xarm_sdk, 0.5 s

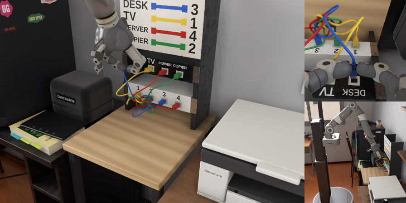R 625 -188 188, 42 0 -91, -2 100 0, 7, tips 0 -18 158, 30 93 177, 0 12 161, -30 94 176. Camera -58 -725 495, 76 49 -44, 54 -84 0
arm.set_servo_cartesian([625.3, -188.5, 187.8, -179.8, 25.1, -178.9])
arm.set_gripper_position(37)
arm.move_thumb(0.0, -17.9, 158.4)
arm.move_index(30.3, 93.3, 176.8)
arm.move_middle(0.0, 11.9, 160.6)
arm.move_ring(-30.3, 94.0, 176.5)

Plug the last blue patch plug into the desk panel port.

arm.set_servo_cartesian([636.1, -185.1, 187.4, -181.7, 26.3, -180.7])
arm.set_gripper_position(0)
arm.move_thumb(0.0, -11.0, 154.5)
arm.move_index(30.3, 94.5, 176.8)
arm.move_middle(0.0, 2.8, 156.2)
arm.move_ring(-30.3, 93.5, 176.7)
